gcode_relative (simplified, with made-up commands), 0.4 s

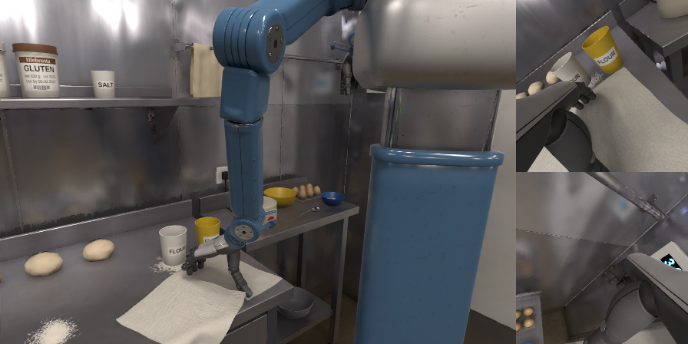R 782 106 1455, 0 0 -100, 100 0 0, 136, tips 21 -15 175, 30 148 177, 6 149 178, -18 150 173, -40 147 146. L -113 549 879, 1 1 -100, -54 -84 -1, 136, tips 22 44 155, 29 -173 159, 5 -175 159, -18 -169 159, -40 -166 132. Camera -953 330 1446, 96 13 -24, 13 -99 1

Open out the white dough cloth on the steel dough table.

T1 G91 G1 X0.0 Y0.3 Z-0.1
T2 G91 G1 X15.9 Y-8.6 Z-0.2 A0.0 B0.4 C-11.5 S136.3
T2 M100 (thumb) -0.7 1.8 -1.3
T2 M100 (index) -0.4 -1.2 0.3
